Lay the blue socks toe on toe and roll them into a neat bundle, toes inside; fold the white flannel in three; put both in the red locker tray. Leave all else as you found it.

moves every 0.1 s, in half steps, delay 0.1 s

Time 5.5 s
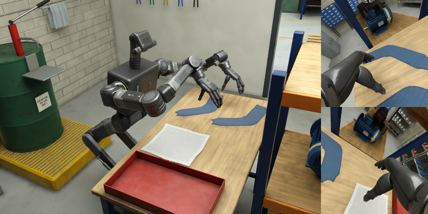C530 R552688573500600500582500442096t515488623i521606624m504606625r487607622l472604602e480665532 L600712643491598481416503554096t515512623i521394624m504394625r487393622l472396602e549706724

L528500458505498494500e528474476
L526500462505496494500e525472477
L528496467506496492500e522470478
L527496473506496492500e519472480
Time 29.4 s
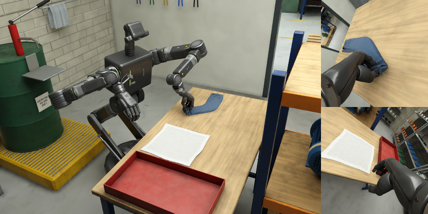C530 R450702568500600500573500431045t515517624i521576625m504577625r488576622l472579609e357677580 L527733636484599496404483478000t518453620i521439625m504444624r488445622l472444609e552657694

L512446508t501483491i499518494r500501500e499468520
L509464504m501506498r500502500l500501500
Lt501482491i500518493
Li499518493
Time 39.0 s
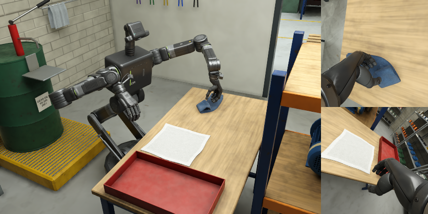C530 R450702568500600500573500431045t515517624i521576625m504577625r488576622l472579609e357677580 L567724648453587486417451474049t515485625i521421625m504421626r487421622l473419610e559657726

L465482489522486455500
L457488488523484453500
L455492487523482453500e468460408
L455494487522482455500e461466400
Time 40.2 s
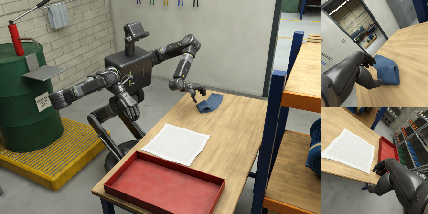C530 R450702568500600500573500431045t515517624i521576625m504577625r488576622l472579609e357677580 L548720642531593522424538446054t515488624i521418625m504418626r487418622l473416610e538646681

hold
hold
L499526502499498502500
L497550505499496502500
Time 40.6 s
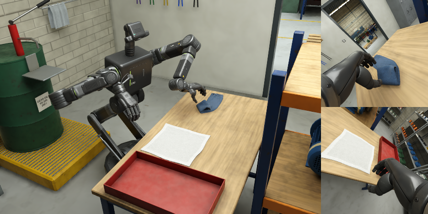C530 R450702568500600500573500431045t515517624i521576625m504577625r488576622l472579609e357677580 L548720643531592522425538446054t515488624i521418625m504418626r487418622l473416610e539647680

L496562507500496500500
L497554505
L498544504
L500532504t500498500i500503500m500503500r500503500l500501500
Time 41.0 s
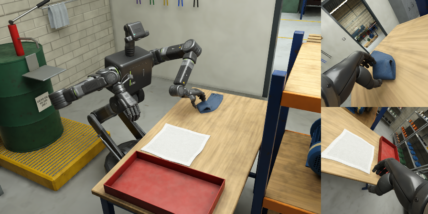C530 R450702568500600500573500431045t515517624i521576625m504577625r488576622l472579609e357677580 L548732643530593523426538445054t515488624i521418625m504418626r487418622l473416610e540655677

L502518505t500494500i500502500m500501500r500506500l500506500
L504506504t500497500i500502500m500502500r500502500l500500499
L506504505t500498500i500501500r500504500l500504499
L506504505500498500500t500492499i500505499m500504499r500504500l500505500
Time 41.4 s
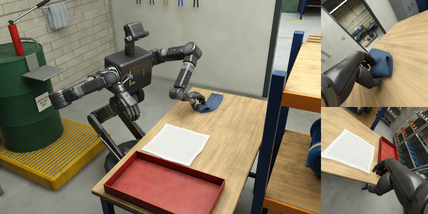C530 R450702568500600500573500431045t515517624i521576625m504577625r488576622l472579609e357677580 L548736644530593523426538445048t515484624i521420625m504420626r487422622l473418609e540656677

L505504507t501482497i500510499m500506499r500505500
Lt502480496i500512499m500507499r500504500l500504500
L504500506t502476492i499515497m500509498r500504500l500505500
L502500505t502480493i499514497m500510498r500506500l500506500
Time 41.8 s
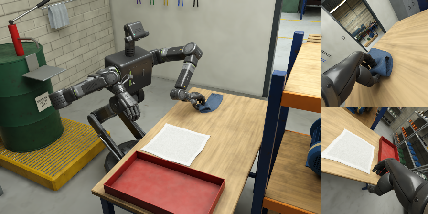C530 R450702568500600500573500431045t515517624i521576625m504577625r488576622l472579609e357677580 L549737644530593523426538444021t516465621i521432624m504427624r487427622l473425609e541657677

L504500506i500511498m500509499r500506500l500506500
L504500504t501491497i500510498m500507499r500506500l500506500
L504502504t501490497i500511497m500506499r500506500l500506500
L504502506t501488496i500512497m500506499r500505500l500505500e496494498
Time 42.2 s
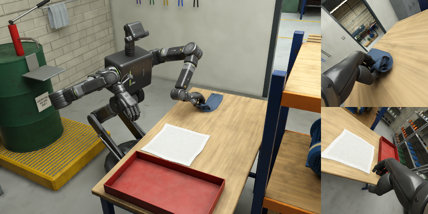C530 R450702568500600500573500431045t515517624i521576625m504577625r488576622l472579609e357677580 L550737645530593523426538444006t517457619i521437624m504436624r487435622l472433609e541657678

L504502506m500506499r500504500e496494498
Lt500487494i499514496m500507498r500503500l500503500e500500500
L504502506t500485493i499515495m500507498r500503500l500503500
L504504506t501484493i499515495m500507498
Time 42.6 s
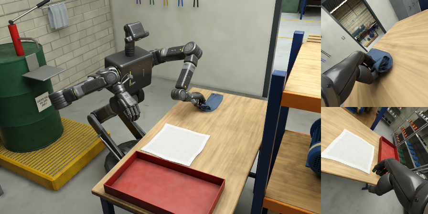C530 R450702568500600500573500431045t515517624i521576625m504577625r488576622l472579609e357677580 L551737645530592523426538444004t518457620i521437625m504438624r487440622l472438609e541656678

L502506505
L503502504496500503500t501483493i499516495m501507498r500502500l500501500
L509484509487500518500l500502500
L516462517475500532500t501483492i500517494m501508497r500502499
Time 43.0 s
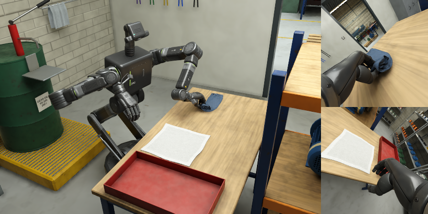C530 R450702568500600500573500431045t515517624i521576625m504577625r488576622l472579609e357677580 L551737646529593522426536444003t518456620i520437625m504439625r487442622l472440609e543655681

L521450521469500540500t501482491i500518494m500508497r500502499l500502500
L521450520468500542500m500508497
L524458519469500540500r500501500e538486613
L525466521469500540500t501481491m500508497r500501500l500501500e531496612
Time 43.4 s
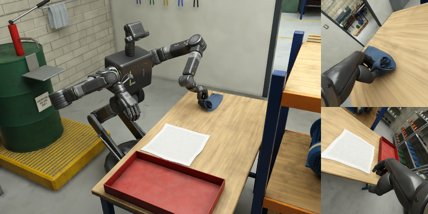C530 R450701568500600500573500431045t515517624i521576625m504577625r488576622l472579609e357677580 L554728648501600501420501440002t518457621i521438625m504440625r487444621l472442609e553649705

L529474523469500540500i499518493r500501500
L531482527469500540500t501480490r500501500l500501500
L536494531471500537500t501479490m501508497r500501500
L539502533471500535500r500501500
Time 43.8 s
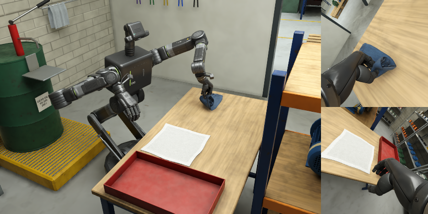C530 R450702568500600500573500431045t515517624i521576625m504577625r488576622l472579609e357677580 L559724652473594479425466443002t518457621i520438625m503441624r487445621l472443609e558654727

L540514531477500529500
L538522532484500523500i500519494r500501500l500501500
L535526529487500516500
L533526528490500511500i500518494
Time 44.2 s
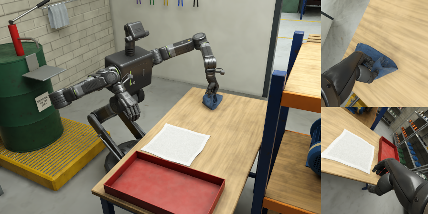C530 R450702568500600500573500431045t515517624i521576625m504577625r488576622l472579609e357677580 L567727658455583466434444450002t518457622i520439626m504442625r487446621l472444609e560662740

L523514521t500488494i501511495m500503498r500496501l500496500
L512500513499500502500t498506501i501499499m500494500r500492500l500490501
L504492506t497519503i501491500m500488501r500487500l499485500
L504492504t497521503i500489500m500488500r501491499l500488500
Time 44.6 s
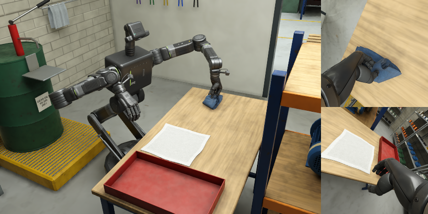C530 R450702568500600500573500431045t515517624i521576625m504577625r488576622l472579609e357677580 L571729661452580464436440452008t517461622i521438625m504438625r487440622l472437610e560664743

L504492504t498516501r500490500l501492499
L505492507t500506500i500497500m500497500e500492500
L505492507t500501500
L505488507501500498500t500501500i500498500m500498500r500497500l500497500
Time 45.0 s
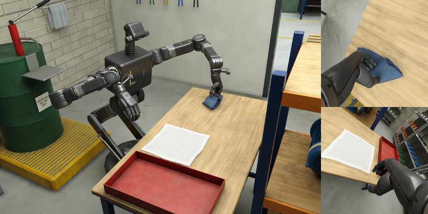C530 R450702568500600500573500431045t515517624i521576625m504577625r488576622l472579609e357677580 L572728662452580464436440452036t515479624i521428625m504428625r487429622l473427609e559663743

L507470508508498488500t500507500i500493500m500493500r500492500l500492500
L510452507517496479500t500509500i500490500m500491500r500490500l500492500
L500454496527494473500t500508500
L486472484533488470500l500496500
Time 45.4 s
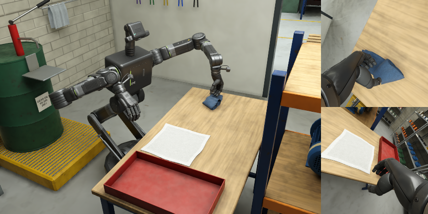C530 R450701568500600500573500431045t515517624i521576625m504577625r488576622l472579609e357677580 L575722663461587470432450446050t515486624i521420626m504420625r487420622l473419609e559658740

L476486472538484465500i500499500e493454403
L470492467538482465500e486454390
L469496464538480465500
L468498466538480465500
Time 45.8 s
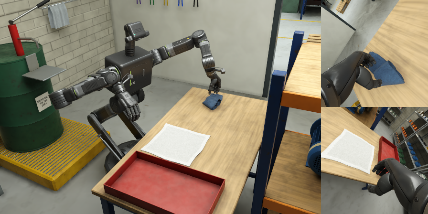C530 R450702568500600500573500431045t515517624i521576625m504577625r488576622l472579609e357677580 L571720658485599491431483430055t515488624i521418626m504419625r487418622l473416609e556649718

L468500466539482466500
L470502465539482466500
L470502465538480465500e445504372
L473502469534482468500e437504384
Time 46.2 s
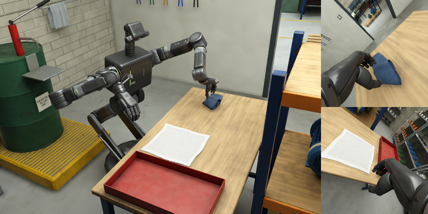C530 R450702568500600500573500431045t515517624i521576625m504577625r488576622l472579609e357677580 L565720652510598518442521421055t515488624i521418626m504419625r487418622l473416609e547649692

L481498479521488479500e453504423
Le483506471
hold
hold
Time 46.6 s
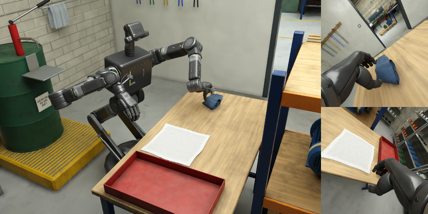C530 R450702568500600500573500431045t515517624i521576625m504577625r488576622l472579609e357677580 L563720648520593532451538421055t515488624i521418626m504419625r487418622l473416609e541650682

hold
L497524505500498500500
L496550509500494500500
L499562511500494500500
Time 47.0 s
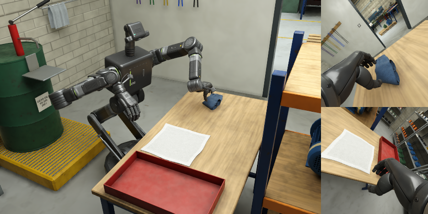C530 R450702568500600500573500431045t515517624i521576625m504577625r488576622l472579609e357677580 L562723649520593532452538421055t515488624i521418626m504419625r487418622l473416609e542653681

L500556509500494500500
L500544509
L501532507t500497500i500503500m500502500r500503500l500503500e500518491
L501518507t500495500i500502500m500501500r500506500l500506500
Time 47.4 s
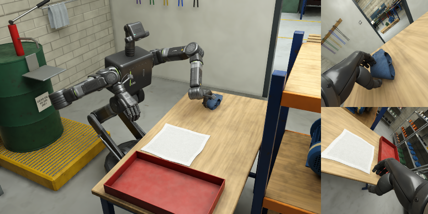C530 R450702568500600500573500431045t515517624i521576625m504577625r488576622l472579609e357677580 L562734650518593533455538419055t515488624i521418626m504419625r487418622l473416609e543659680

L501508507t500497500i500502500m500502500r500502500l500502500
L503504508i500501500m500501500r500504500l500504500
Lt500491499i500506499m500503499r500504500l500504500
L503504508t501482497i500511499m500505499
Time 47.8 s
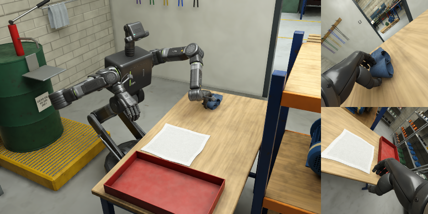C530 R450702568500600500573500431045t515517624i521576625m504577625r488576622l472579609e357677580 L563736651519593533455538419049t515484624i521421625m504421625r487423622l472421609e544659680

L503504508t502480496i500512498m500507499r500503500l500503500
L503502508t502475493i500515497m500510499r500504500l500504500
Lt502480494i500514497m500510499r500506500l500506500
L502500505t501486495i500511498m500508499r500506500l500506500
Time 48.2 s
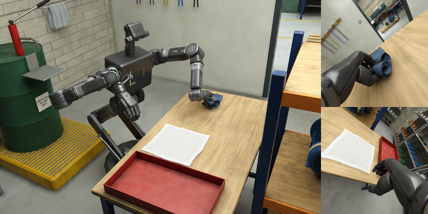C530 R450702568500600500573500431045t515517624i521576625m504577625r488576622l472579609e357677580 L563737652519593533455538419011t517459619i521435623m504430624r487428622l472426609e544659680

L502502505t501490497i499511498m500507499r500507500l500507500
L503502508m500506499r500506500l500506500
L503502508t501489496i500512497m501506499r500505500l500505500
L503502508t501488495i500513496m501506499r500504500l500504500
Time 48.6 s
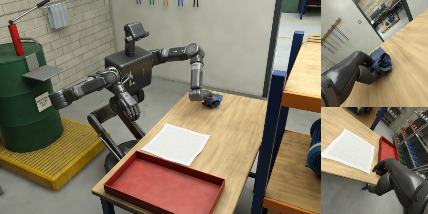C530 R450702568500600500573500431045t515517624i521576625m504577625r488576622l472579609e357677580 L564737653519593533455538419005t517456619i520437624m504436624r487436622l472435609e545659681

L503504508t501487495i500514496m500507499r500503500l500503500
L503504508t501485493i499515495m500507498r500503500
L503506508t501484493i499515495m500507498l500502500
Li499516495m500507498r500502500l500502500
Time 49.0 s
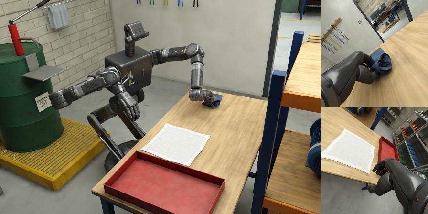C530 R450702568500600500573500431045t515517624i521576625m504577625r488576622l472579609e357677580 L564737654519592533455538419004t518456620i521438625m504438624r487440622l472438609e545659682

L503504508496500503500r500502500
L507482517480500513500t501483492m501508497r500502500l500502500
L512460526462500522500t501482492i500517494r500502500
L515444532454498526500l500502500
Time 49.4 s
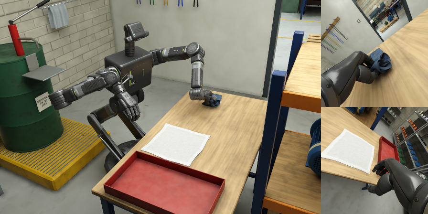C530 R450702568500600500573500431045t515517624i521576625m504577625r488576622l472579609e357677579 L565735655514596525453529417003t518457620i520438625m504440624r487443622l472441609e549654691

L514444534451500527500e531452630
L516450535451500527500t501481491i499518494m500507497r500501500
L519460538451500527500
L523474543454500526500m500508498r500501500
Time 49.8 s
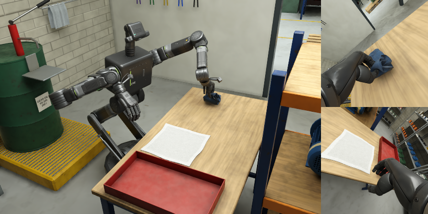C530 R450702568500600500573500431045t515517624i521576625m504577625r488576622l472579609e357677580 L568725660495599491452490413002t518457621i520438625m504440624r487444622l472442609e556648719

L526486546456500525500t501480490i500518493r500501500l500501500
L528498552459500524500t501479490r500502500
L527508554462500522500i500519493m500508497l500502500
L525518553470500514500
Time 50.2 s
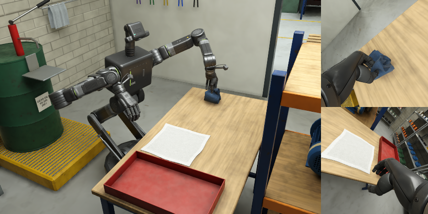C530 R450702568500600500573500431045t515517624i521576625m504577625r488576622l472579609e357677580 L572723669478590461456455422002t518457621i520439625m504442625r487445622l472443609e557656746

L523524547479500510500
L522526545487500507500t501477489r500501500
L522526540490500506500t501478489
L514514530t500487494i500512496m501502498r500496500l500496501
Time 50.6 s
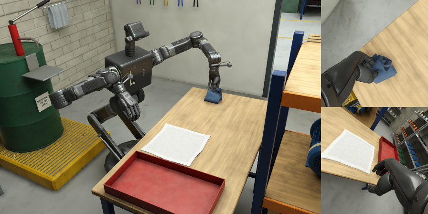C530 R450702568500600500573500431045t515517624i521576625m504577625r488576622l472579609e357677580 L577728678471581449460442429002t518458622i520439626m503442625r487446622l472444609e555664759

L507500517497500501500t498505501i501499499m501493500r500489500l499490501
L503492508t497518502i501491499m500488500r500486500l499485500
L504492506t497521502i500489500m500488500r501491499l501488499
L504492506t498517501i500490500r500491500l501492499
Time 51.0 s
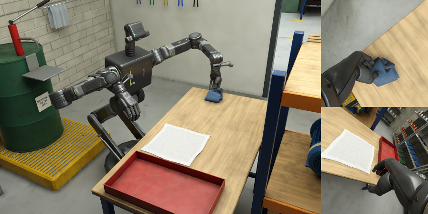C530 R450702568500600500573500431045t515517624i521576625m504577625r488576622l472579609e357677580 L579728681470580448461440430019t516468623i521434625m504433625r487435622l471432610e554665761

L503492508t499506500i500497500m500497500l501496500
L503492508t500501500
L503488508501500498500t500502500i500498500m500498500r500496500l500496500
L505470512510500494500t500508500i500492500m500492500r500491500l500491500
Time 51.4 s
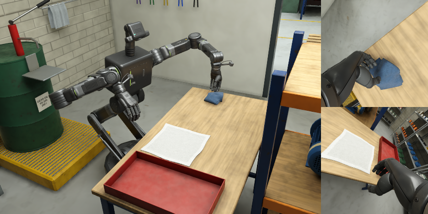C530 R450702568500600500573500431045t515517624i521576625m504577625r488576622l472579609e357677580 L580727683471580448461440430036t515479624i521428625m504428625r487427622l472426609e554666762

L507450517521500488500t500509500i500490500m500490500r500490500l500490500
L505440512533500483500m500493500
L502444505539498479500
L496448498543500477500
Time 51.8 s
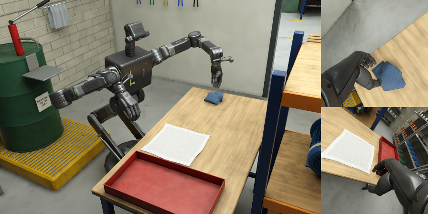C530 R450701568500600500573500431045t515517624i521576625m504577625r488576622l472579609e357677580 L582718685478590462456456422054t515487624i521419625m504418625r487418622l472416610e555659756

L496452496544500475500
L495454493544500475500
L495458493543500477500
L497472496528500485500
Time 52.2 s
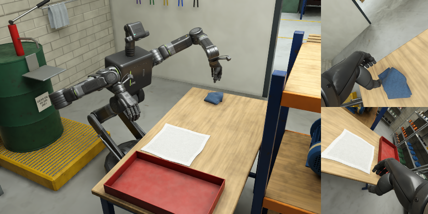C530 R450702568500600500573500431045t515517624i521576625m504577625r488576622l472579609e357677580 L582709685496600492452491413054t515488624i521418625m504418625r487417622l472416609e555650741

hold
hold
hold
L498498504500500500500
